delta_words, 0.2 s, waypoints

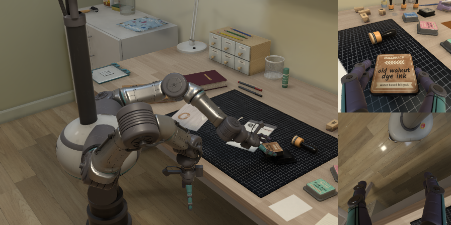R 26 805 995, 0 100 0, -7 0 100, 83, tips 0 -50 96, 8 49 97, -8 49 97. L 309 814 1247, 84 53 14, 11 9 -99, 61, tips 0 35 96, 8 -40 97, -8 -35 98. Camera 1627, -2 47 88, 100 4 0

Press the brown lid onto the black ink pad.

R down 1 near 1 L right 38 down 14 away 4 close 14t500489500i500500500m500515500
